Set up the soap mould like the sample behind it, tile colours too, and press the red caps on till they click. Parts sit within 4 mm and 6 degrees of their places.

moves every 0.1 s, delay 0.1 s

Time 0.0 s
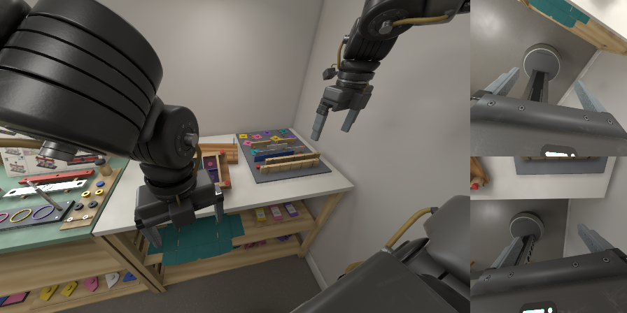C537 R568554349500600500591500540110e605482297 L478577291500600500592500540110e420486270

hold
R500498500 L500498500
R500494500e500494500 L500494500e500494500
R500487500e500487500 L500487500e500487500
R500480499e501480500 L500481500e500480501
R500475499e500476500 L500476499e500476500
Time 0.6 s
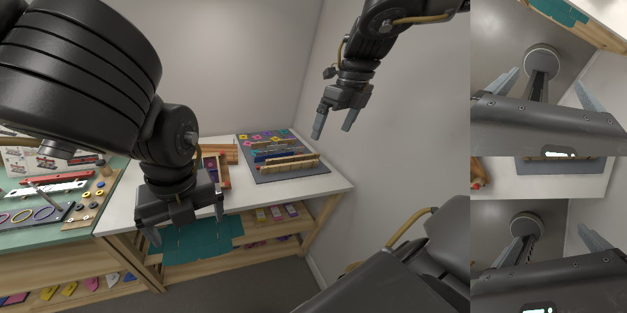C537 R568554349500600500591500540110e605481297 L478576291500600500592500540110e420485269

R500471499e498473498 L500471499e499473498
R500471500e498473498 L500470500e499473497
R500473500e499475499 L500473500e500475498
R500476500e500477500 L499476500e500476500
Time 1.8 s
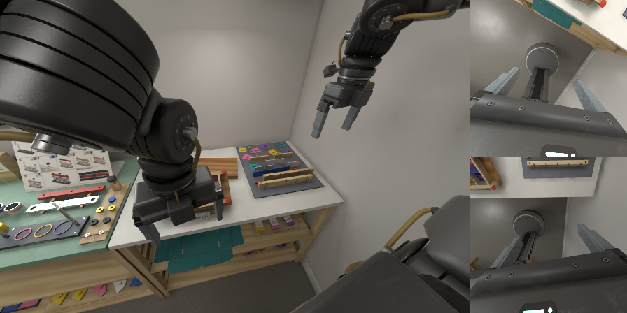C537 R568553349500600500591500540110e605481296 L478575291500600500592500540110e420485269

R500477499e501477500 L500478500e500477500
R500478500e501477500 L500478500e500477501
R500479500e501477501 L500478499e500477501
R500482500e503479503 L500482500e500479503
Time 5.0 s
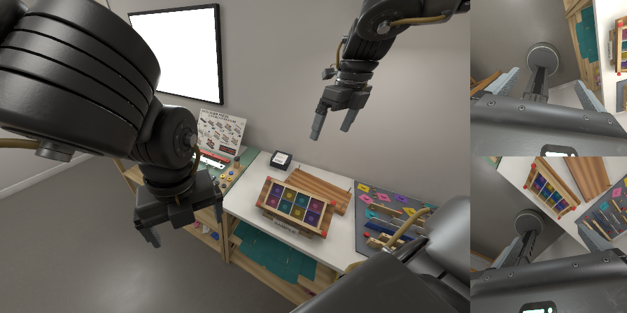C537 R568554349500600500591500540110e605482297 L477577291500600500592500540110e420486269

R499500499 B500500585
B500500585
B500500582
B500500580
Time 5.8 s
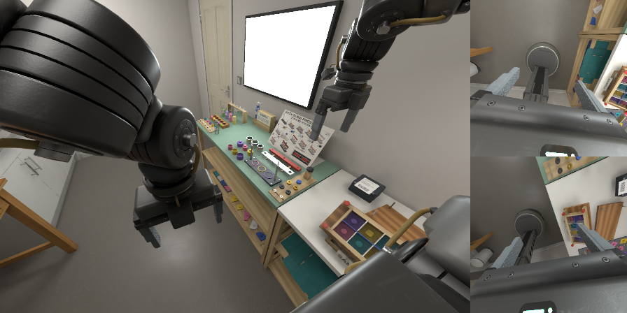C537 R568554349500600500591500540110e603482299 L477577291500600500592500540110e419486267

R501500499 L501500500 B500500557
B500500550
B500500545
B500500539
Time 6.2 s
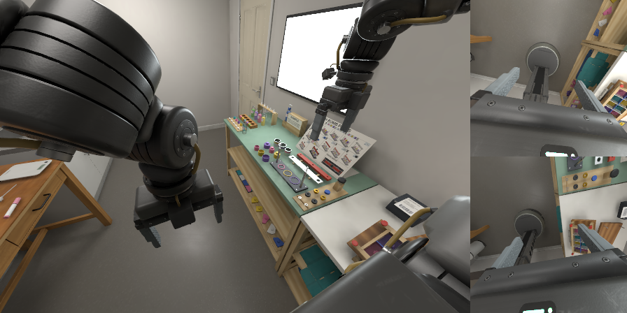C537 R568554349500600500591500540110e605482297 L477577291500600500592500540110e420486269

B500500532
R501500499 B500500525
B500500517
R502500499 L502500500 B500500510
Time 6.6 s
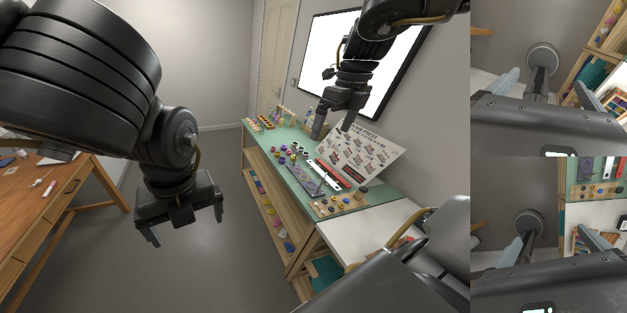C537 R568554349500600500591500540110e605482297 L478577291500600500592500540110e420486269

B500500505
B497500507
B493500516
R500499499 B488500528
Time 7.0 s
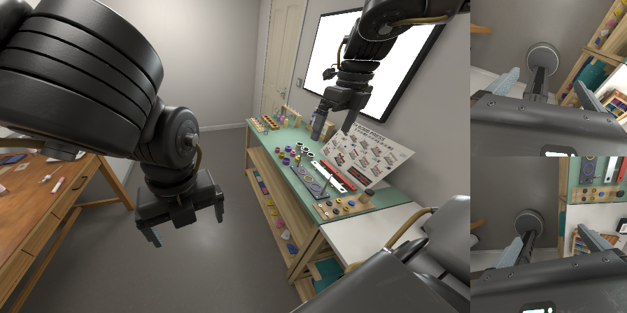C537 R568555349500600500591500540110e605482297 L478577291500600500592500540110e420486268

R498498498 L498499497 B484500539
B480499548
B477499558
B473498565
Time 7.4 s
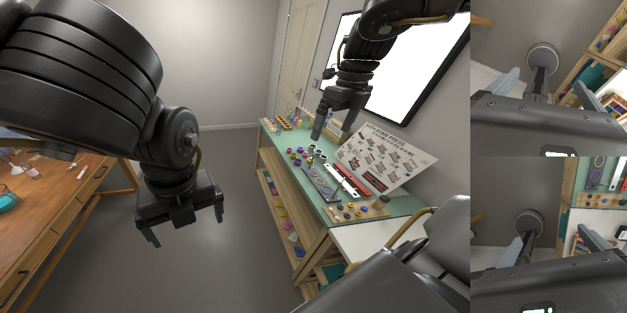C537 R568554349500600500591500540110e604482298 L478577291500600500592500540110e420486266

R500500500 L500500499 B471498570
R500500499 B469498574
B467498578
B465497583
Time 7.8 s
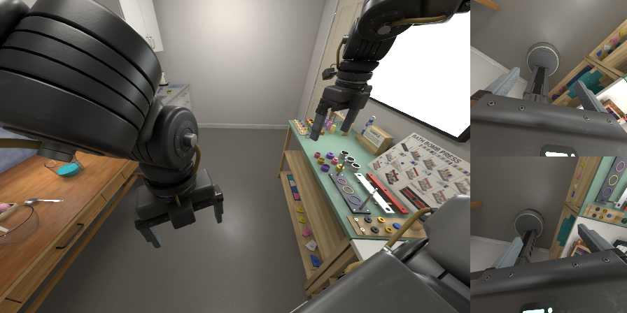C537 R568554349500600500592500540110e605482297 L477577291500600500592500540110e420486269

R500499499 B465497584
R499499499 B466497582
B467497579
B468498577
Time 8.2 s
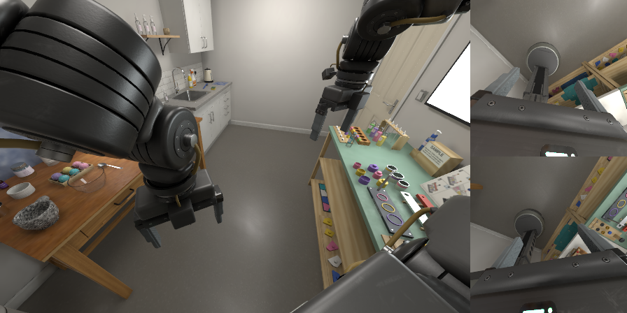C537 R568554349500600500592500540110e603482299 L478577291500600500592500540110e420486265

B470498570
B472498566
R502500500 B475498560
R501500500 B479499551
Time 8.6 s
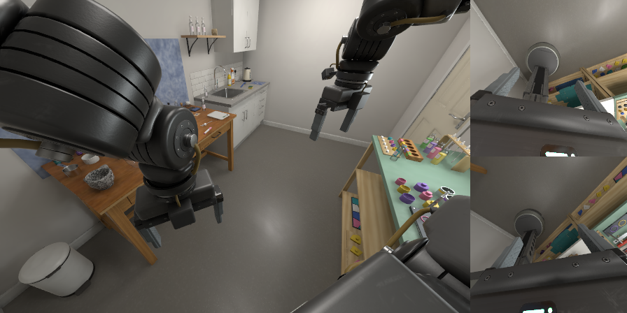C537 R568554349500600500591500540110e604482298 L477577291500600500592500540110e420486267

B483499541
R501501501 B487499532
L501500502 B491499521
B496499510
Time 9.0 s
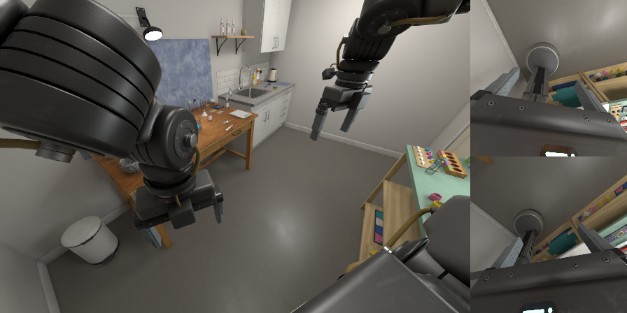C537 R568554349500600500591500540110e605482298 L478577291500600500592500540110e420486269

R502500500 L501500502 B498499501
B498499492
B497499482
R501500499 B495500473
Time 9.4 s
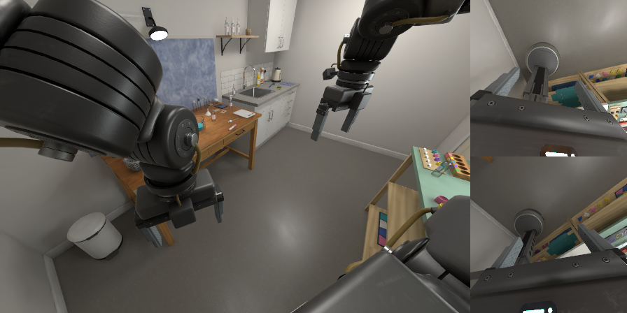C537 R568554349500600500591500540110e607482295 L478577291500600500592500540110e421486270

L502499498 B493500464
R502500498 B491500456
B490500449
B488500442
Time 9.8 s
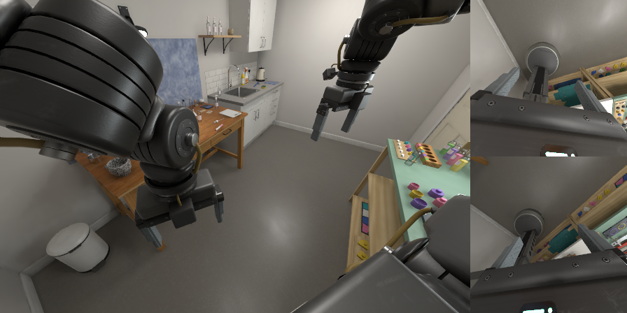C537 R568554349500600500591500540110e606482297 L478577291500600500592500540110e421486269

R501499499 B487500435
R501499499 B486500429
L501500499 B486501423
B484501419
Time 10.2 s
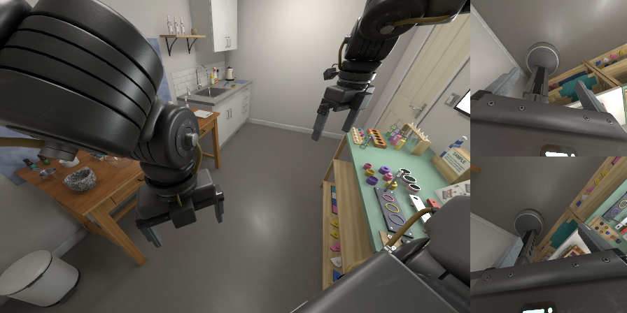C537 R569554349500600500591500540110e608482293 L478577291500600500592500540110e423486271

B483501415
B483501413
R500499498 B483501410
B482501410
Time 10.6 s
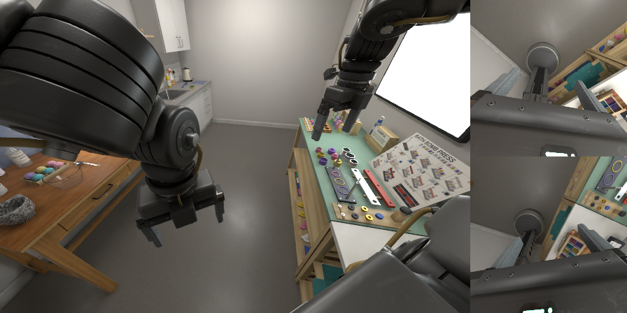C537 R569554349500600500591500540110e606482296 L478577291500600500592500540110e420486270

B482501410
B483501410
B483501414
B483501417
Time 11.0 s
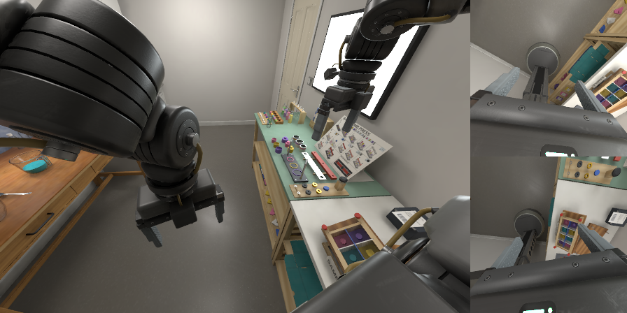C537 R569554349500600500591500540110e605482296 L478577291500600500592500540110e420486270

B484501420
B486501424
B487501431
B488501438
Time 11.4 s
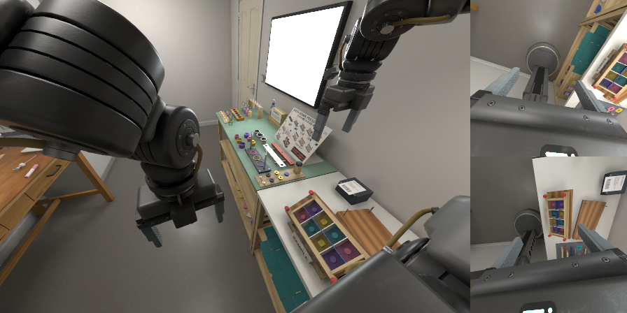C537 R569554349500600500591500540110e608482294 L478577291500600500592500540110e422486271

B489501446
R498500500 B490501453
R498500500 B492500462
B494500470
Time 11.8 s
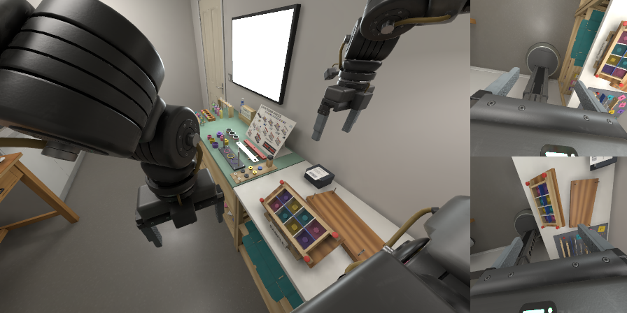C537 R569554349500600500591500540110e605482297 L478577291500600500592500540110e420486270

L498500500 B495500478
R498500501 B497500488
R497500501 L498500500
hold
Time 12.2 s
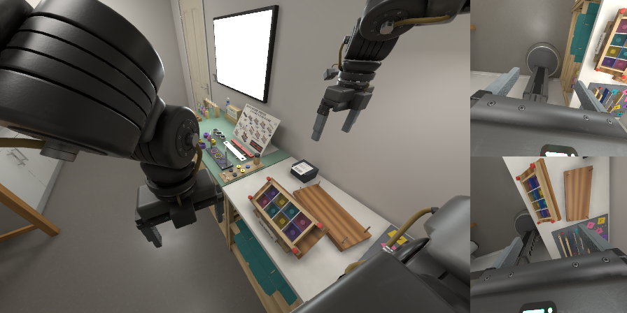C537 R568554349500600500591500540110e605482297 L478577291500600500592500540110e420486270

hold
hold
hold
hold
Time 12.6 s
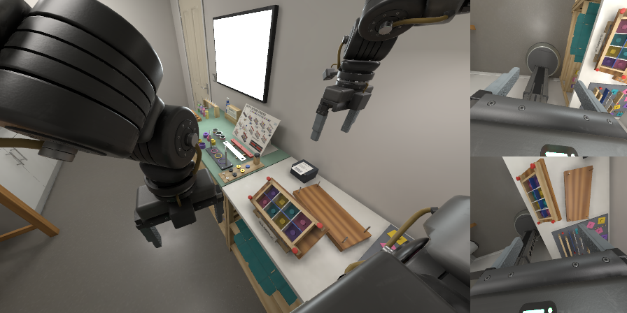C537 R568554349500600500591500540110e606482297 L478577291500600500592500540110e421486269

R501501500
R505507501
R514520502500500499500
R525538502500499498500
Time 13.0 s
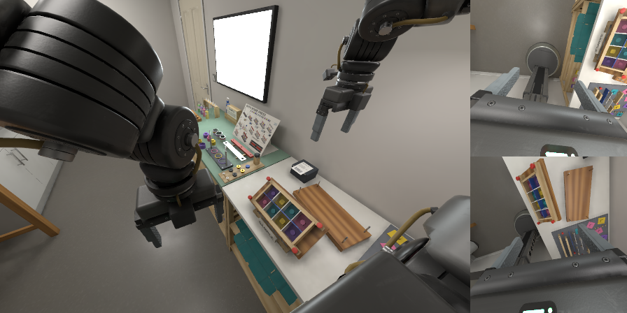C537 R569556349500600500591500540110e607484298 L478577291500600500592500540110e421486270

R535557501500499498500
R539573496500497498500
R537583490500496499500
R528585482500494499500
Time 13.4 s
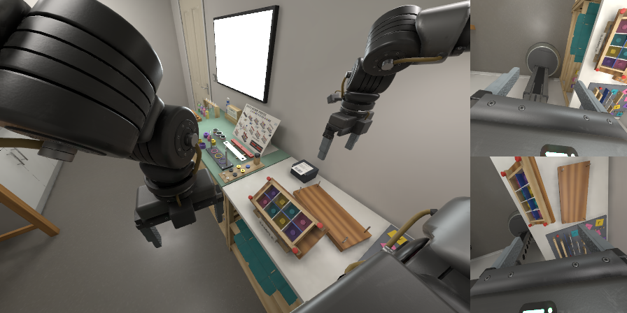C537 R584583348503600500590498543110e621499302 L478577291500600500592500540110e420486269

R517581476500494500500
R506571473500493501500
R499555476500494502500
R497537481500496502500
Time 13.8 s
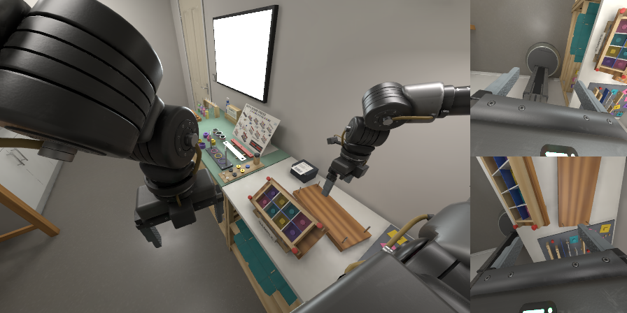C537 R588611339501600500586499551110e632519305 L478577291500600500592500540110e420486270

R498521489500498502500
hold
hold
hold
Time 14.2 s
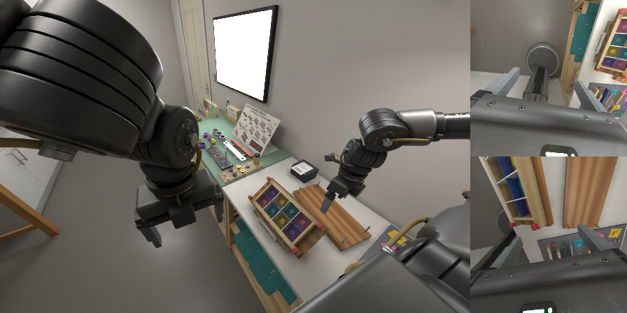C537 R587616336500600500585500552110e634524305 L478577291500600500592500540110e420486270

hold
hold
R500508497500500500460e499500502
R502518492500500500460e499501502
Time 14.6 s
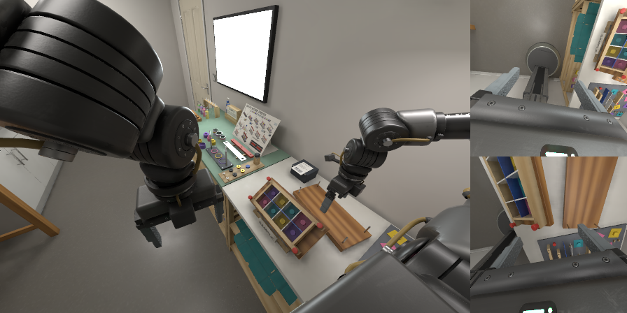C537 R588616337500600500585500552110e634524305 L478577291500600500592500540110e421486270

R507530485500500500460
R513537480500500500460
R520539474500500500460e515521486
R527536470500500500462e511503481
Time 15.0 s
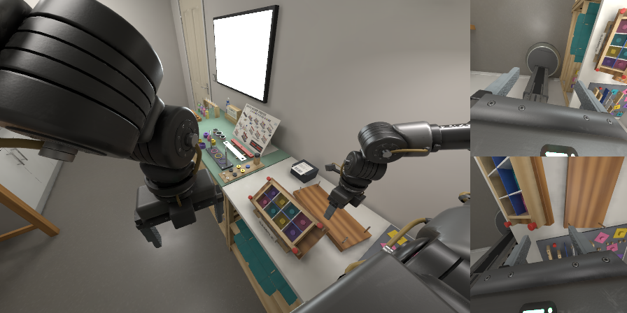C537 R592630329500600500585501552070e638531303 L478577291500600500592500540110e421486269

R533530465
R535525461
R535521457
R535519454
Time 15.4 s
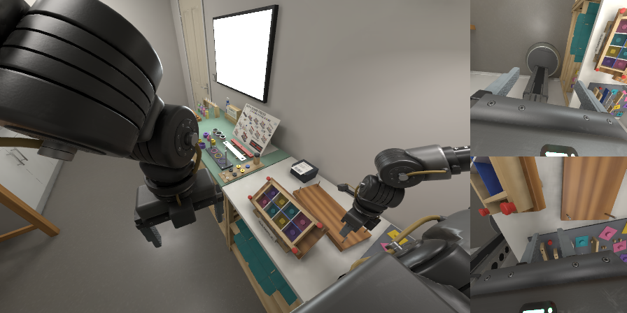C537 R604640316500600500585500553032e640525295 L478577291500600500592500540110e420486270

R533516451
R531514449
R527512447
R524510445
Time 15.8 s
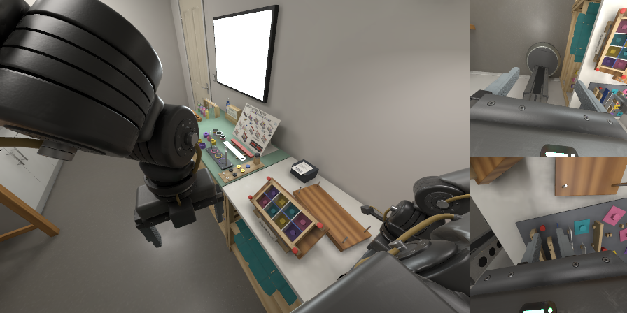C537 R615646300500600500585500553032e641520286 L478577291500600500592500540110e420486269

R519508444
R515507442
R510506441
R507507441
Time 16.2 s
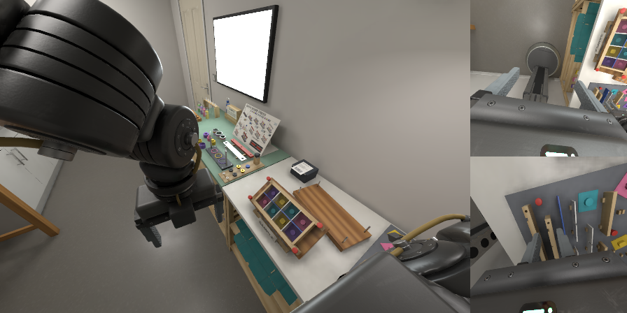C537 R622649276500600500585500552032e643519278 L478577291500600500592500540110e420486270

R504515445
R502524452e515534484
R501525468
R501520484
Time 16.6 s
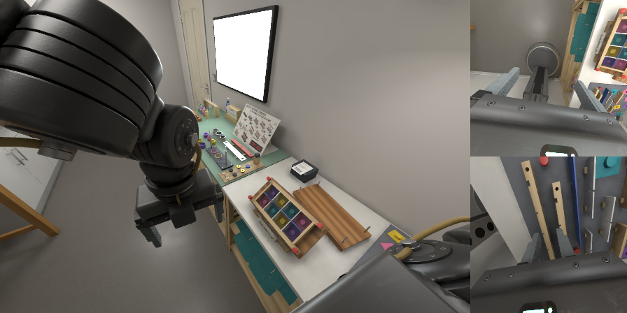C537 R623657258500600500585500552032e648530272 L478577291500600500592500540110e420486270

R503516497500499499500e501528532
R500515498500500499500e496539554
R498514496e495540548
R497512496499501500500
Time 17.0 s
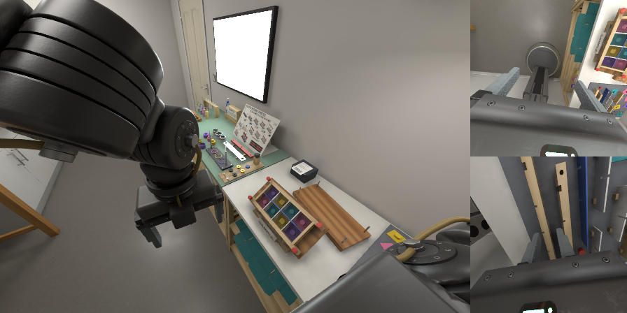C537 R624662257500600500585499553032e648543287 L478577291500600500592500540110e420486270

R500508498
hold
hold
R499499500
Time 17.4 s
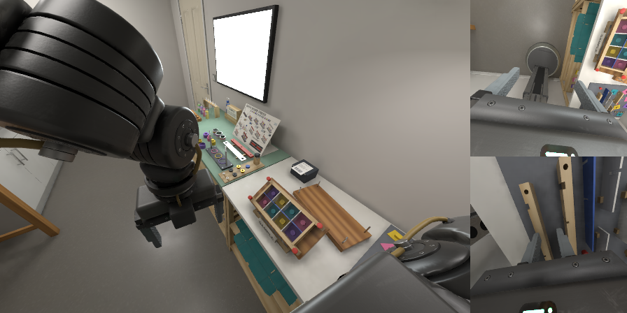C537 R623665256500600500585500553032e647546288 L478577291500600500592500540110e420486270

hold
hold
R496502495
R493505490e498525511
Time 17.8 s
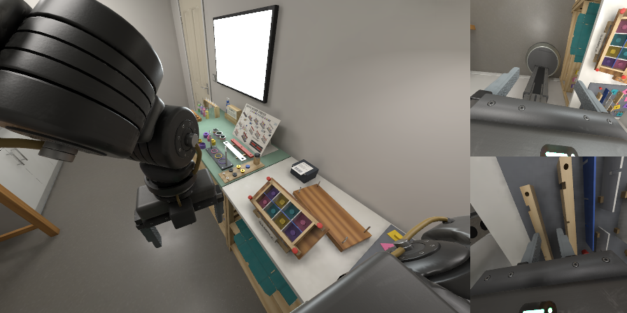C537 R623665256501600500585500552032e648547288 L478577291500600500592500540110e421486269

R492512488e496537514
R494517491
R496520496
R498517499
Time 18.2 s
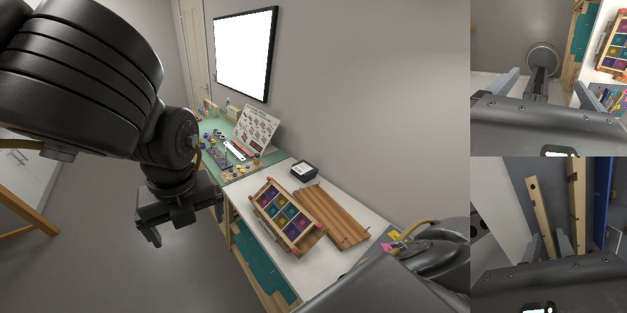C537 R621670253500600500585500553032e646560293 L478577291500600500592500540110e420486270

R500511499
hold
hold
R499500500500500500468
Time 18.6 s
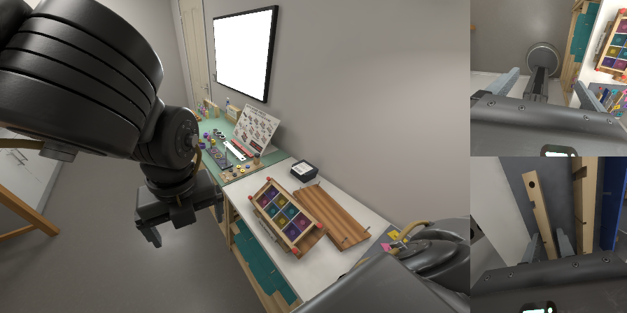C537 R621674252500600500585500553032e646564294 L478577291500600500592500540110e420486270

hold
hold
hold
hold
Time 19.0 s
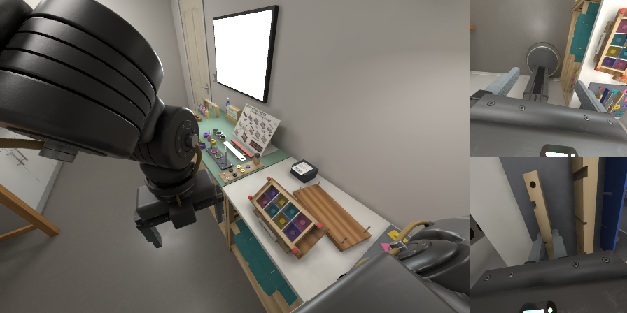C537 R620674252500600500585500553015e646564294 L478577291500600500592500540110e420486270

hold
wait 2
R500494500
R500487501
R502474508500502500500
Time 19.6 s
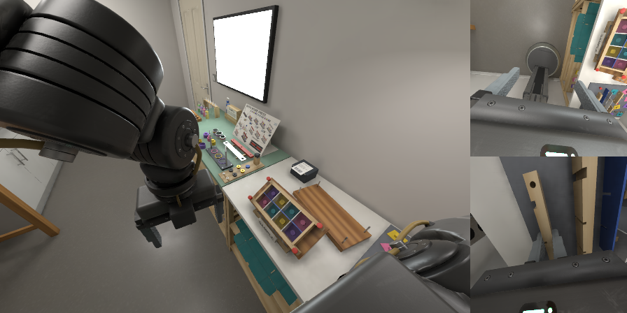C537 R620672253500600500585500553015e646562293 L478577291500600500592500540110e420486270

R504465518e502441492
R507462532500503500500e497425492
R509466543500503500500e490426496
R511471552500503500500
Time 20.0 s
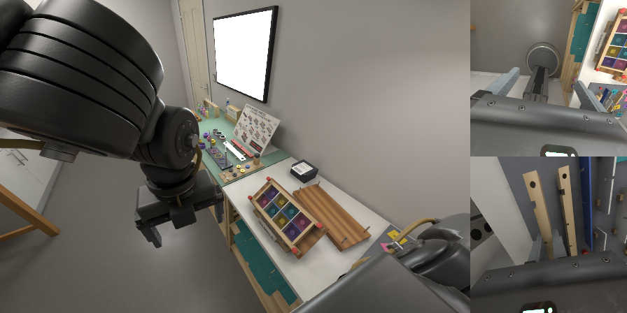C537 R623659263500600500587500549015e645537291 L478577291500600500592500540110e420486270

R512476554500503500500
R513480555500503500500
R513483557500503500500
R513487558500503500500
